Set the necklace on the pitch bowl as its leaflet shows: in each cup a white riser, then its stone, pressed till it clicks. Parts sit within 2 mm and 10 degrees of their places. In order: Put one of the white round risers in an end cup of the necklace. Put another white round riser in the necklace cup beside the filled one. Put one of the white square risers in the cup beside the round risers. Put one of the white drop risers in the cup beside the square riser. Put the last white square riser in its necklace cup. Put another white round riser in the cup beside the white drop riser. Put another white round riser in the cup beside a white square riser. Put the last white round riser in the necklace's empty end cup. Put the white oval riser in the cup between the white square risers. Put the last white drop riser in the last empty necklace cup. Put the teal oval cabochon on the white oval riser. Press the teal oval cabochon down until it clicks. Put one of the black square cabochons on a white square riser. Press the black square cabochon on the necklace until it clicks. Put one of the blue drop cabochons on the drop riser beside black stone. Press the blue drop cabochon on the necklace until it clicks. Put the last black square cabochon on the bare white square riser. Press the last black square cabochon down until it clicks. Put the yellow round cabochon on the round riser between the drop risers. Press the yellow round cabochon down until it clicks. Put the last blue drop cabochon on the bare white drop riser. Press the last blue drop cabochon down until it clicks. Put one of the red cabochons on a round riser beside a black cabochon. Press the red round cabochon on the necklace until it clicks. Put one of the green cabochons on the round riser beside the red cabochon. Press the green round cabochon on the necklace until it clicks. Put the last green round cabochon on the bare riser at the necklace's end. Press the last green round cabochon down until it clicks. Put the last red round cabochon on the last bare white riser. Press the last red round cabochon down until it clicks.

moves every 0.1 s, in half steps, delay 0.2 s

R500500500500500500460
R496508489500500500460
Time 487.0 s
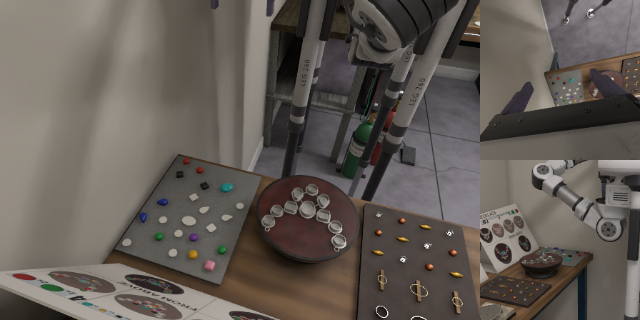C546 R505562417501600500595499468110e553532346

R488520470500500500460
R481534447
R473546430
R469554421
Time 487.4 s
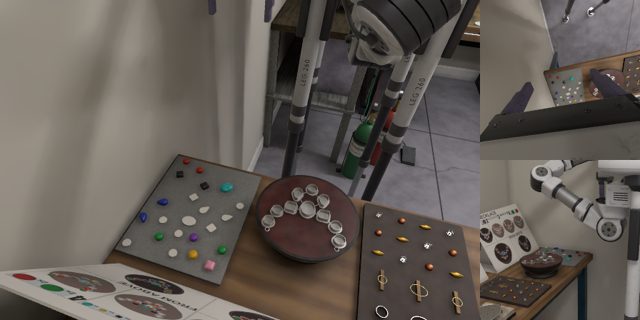C546 R503566411501600500595499468110e554537343

R468556417
R471556418e540530475
R471556418498500502460e545514482
R471556418498500502460e536522484
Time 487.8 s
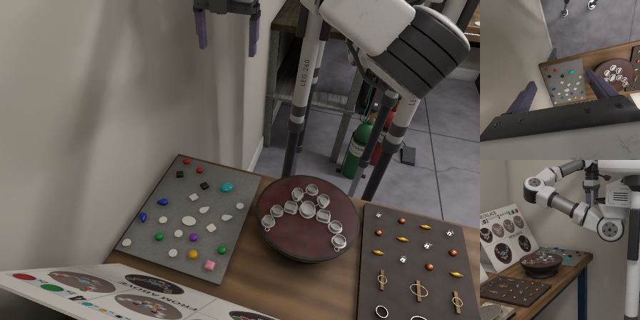C546 R496578393501600500594499467081e560547337

R469556419500500500462e523530485
R467556419e527508492
R469556419e523508493
R471558420
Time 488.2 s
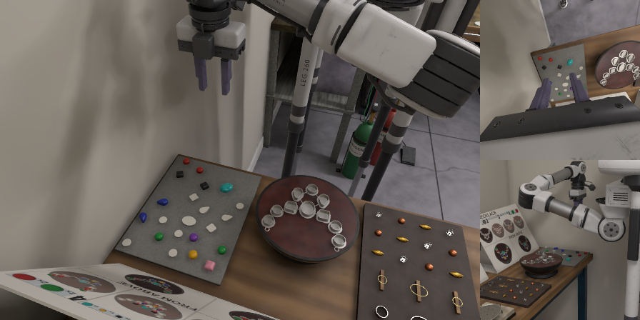C546 R490590376501600501594499467028e567551334

R470560423
R469560421
R472560422
R472560422498498502500
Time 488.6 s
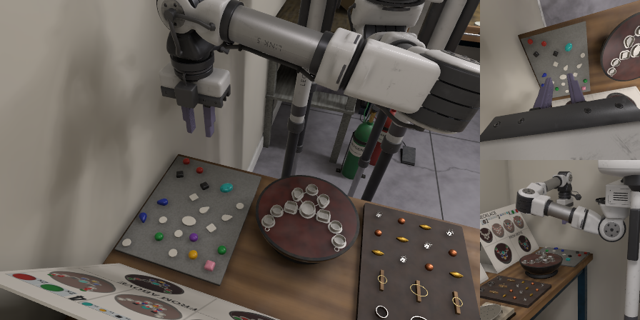C546 R484603359501600501594499467028e568558332

R470562423
R470564425
R471566428
R473570430
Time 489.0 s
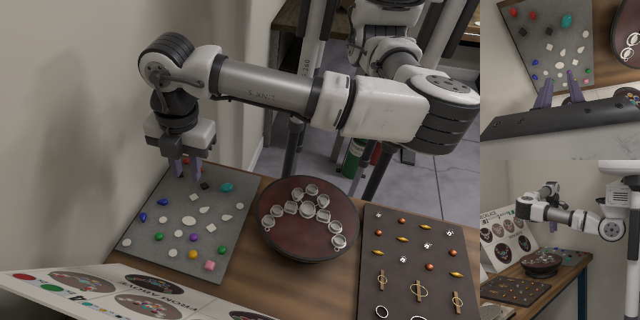C546 R478617342501600500595499468028e566566330

R474572432
R476570442
R480568455
R486556470
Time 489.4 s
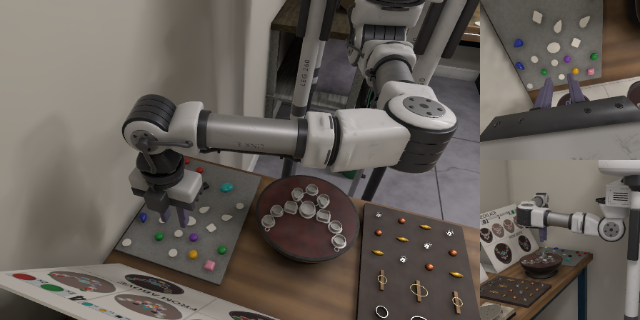C546 R473632328501600500595499468028e562574330

R493538485
R497520496
hold
R500500500
